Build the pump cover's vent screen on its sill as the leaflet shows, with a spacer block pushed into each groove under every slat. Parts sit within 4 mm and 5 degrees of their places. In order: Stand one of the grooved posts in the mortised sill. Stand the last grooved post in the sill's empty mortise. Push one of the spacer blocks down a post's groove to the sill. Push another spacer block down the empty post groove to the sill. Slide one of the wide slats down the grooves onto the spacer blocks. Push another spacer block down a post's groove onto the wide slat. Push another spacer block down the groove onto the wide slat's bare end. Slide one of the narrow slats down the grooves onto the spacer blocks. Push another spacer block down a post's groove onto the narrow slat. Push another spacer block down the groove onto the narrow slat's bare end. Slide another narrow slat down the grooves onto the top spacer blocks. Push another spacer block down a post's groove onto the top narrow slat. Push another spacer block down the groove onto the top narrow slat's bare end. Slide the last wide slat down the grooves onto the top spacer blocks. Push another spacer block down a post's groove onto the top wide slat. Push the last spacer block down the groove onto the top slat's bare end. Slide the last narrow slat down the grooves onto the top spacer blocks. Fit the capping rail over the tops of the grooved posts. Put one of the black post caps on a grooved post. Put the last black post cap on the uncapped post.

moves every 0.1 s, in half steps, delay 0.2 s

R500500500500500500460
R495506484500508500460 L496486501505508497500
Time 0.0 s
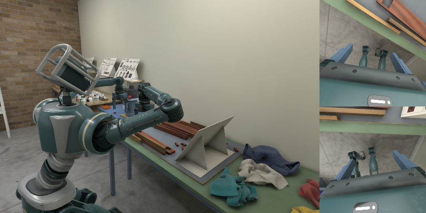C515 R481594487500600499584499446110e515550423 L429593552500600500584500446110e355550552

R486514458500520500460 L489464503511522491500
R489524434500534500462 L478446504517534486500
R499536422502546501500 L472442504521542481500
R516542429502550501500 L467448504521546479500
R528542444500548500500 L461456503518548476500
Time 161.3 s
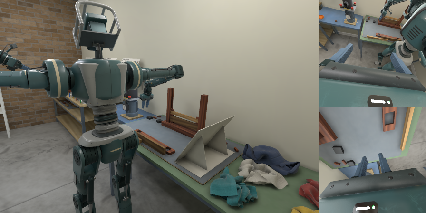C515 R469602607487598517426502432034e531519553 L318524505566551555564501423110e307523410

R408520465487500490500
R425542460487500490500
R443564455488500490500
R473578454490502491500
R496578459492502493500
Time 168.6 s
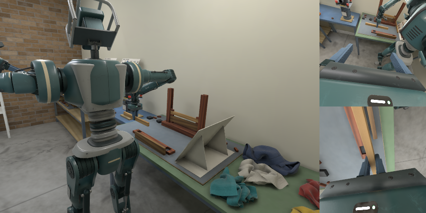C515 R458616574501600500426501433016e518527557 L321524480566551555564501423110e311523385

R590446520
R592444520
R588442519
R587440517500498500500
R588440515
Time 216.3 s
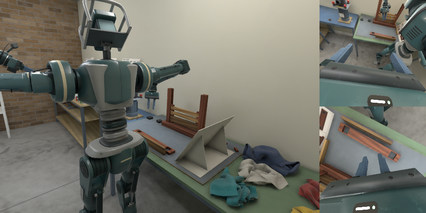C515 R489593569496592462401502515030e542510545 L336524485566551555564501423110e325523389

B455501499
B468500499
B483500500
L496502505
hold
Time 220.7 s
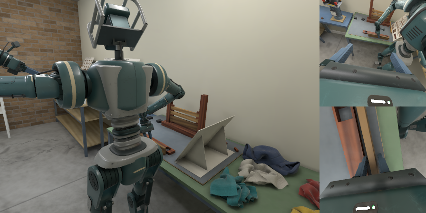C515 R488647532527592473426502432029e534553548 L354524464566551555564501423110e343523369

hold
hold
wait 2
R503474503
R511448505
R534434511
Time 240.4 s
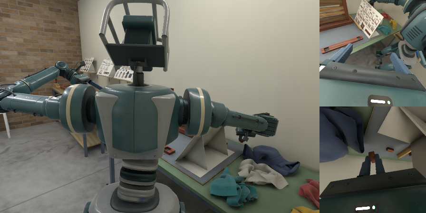C515 R646628515513584552402502521015e615560418 L418544477586551499499501400110e349543412

R503414442499552502500
R501416442499552502500
R498420439499554502500
R495424436500554500500
R494428433500554500500
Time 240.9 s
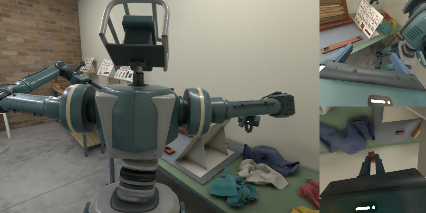C515 R647601500538584539425502566015e617535406 L418544477586551499499501400110e348543412

R490434430499554502500
R487436429499554502500e487464473
R483440426500554500500
R483444426499554502500
R483444426499556502500
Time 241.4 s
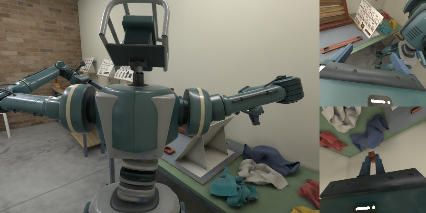C515 R644582481553583517466502594015e613521398 L418544477586551499499501400110e349543412

R481444425499556502500
R483442426499554502500
R485440426499554502500
R489440427499554502500
R493438429499554502500e470458482
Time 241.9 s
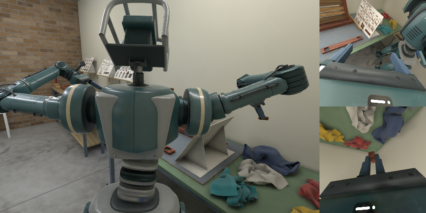C515 R639566461555583491516501599015e608511392 L418544477586551499499501400110e349543412

R500438433499552502500e462448488
R504440440499546502500e467456492 L500500500
R505452456500536500500e479474493
R505468470500526500500
R505484485500514500500
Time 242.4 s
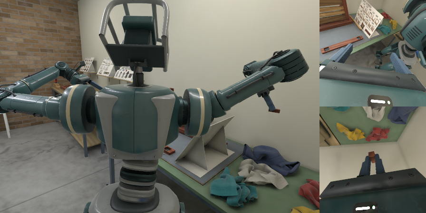C515 R638550443545583467559500581015e600500387 L418544477586551499499501400110e349543412

hold
hold
hold
B502501504
B508504516
B515509533
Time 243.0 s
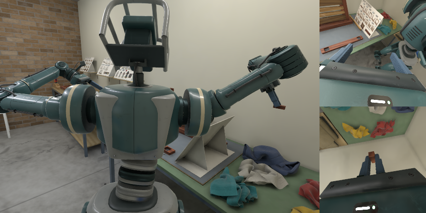C515 R639545438541583462569500573015e598498387 L418544477586551499499501400110e349543412

R496498505498500499500 B522513549
B527516560
B529518566
B529518566
B527516560
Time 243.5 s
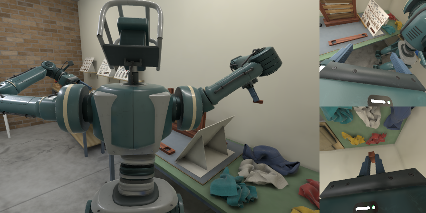C515 R625545468546583467558500581015e592498411 L401544476585552511512501401110e341543402

B523514551
B516510537
B508505521
B504500510
R505502497 B509496515
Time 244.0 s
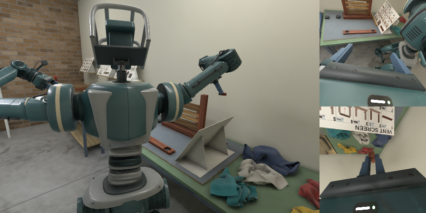C515 R596545509552582477540500592015e576498446 L375544470581551528533501405110e332543385

B518493531
B528491549
B535490560
B538488566
B539488567
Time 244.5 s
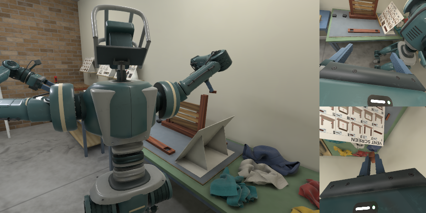C515 R585545528553583483531500595015e571498464 L370544469578551536542501409110e334543380

B536489563
B530491553
B522493539
B512496522
hold
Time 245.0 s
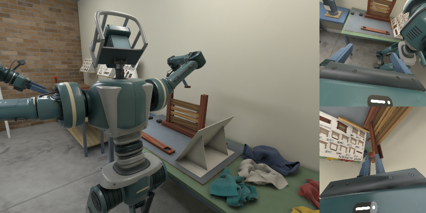C515 R551545574556583495508501600015e552498508 L355544465567551553562501421110e342543370

hold
hold
hold
hold
hold
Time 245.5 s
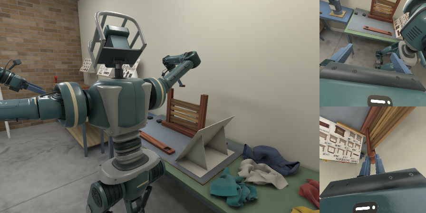C515 R545545579556583498504500600015e548498514 L353543463565551556565501424110e343543369

hold
R526514498500514500500
R556528496500528500500
R573538502500542500500
R574544511500550500500e492510531
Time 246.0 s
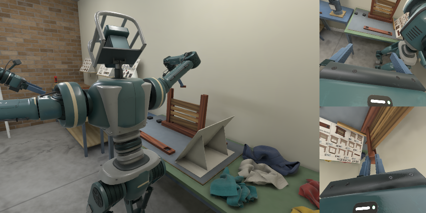C515 R548547579556583494511500599015e548498514 L353544464565551556565501424110e343543369

R569548519500554500500e483510547
R562550523501554498500e478516558
R556556522501550498500e478526562
R551558518501546498500e489540555
R545544510500536500500e498540539
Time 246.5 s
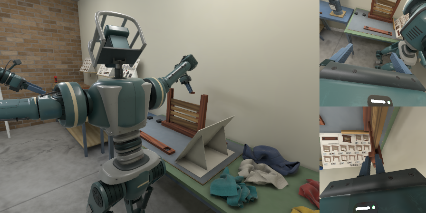C515 R567559583547583469555500583015e546502524 L353544464565551556565501424110e344543369

R535528501500522500500e504530520
R520512498501510498500e504514508
Re502504501
R500500500
hold
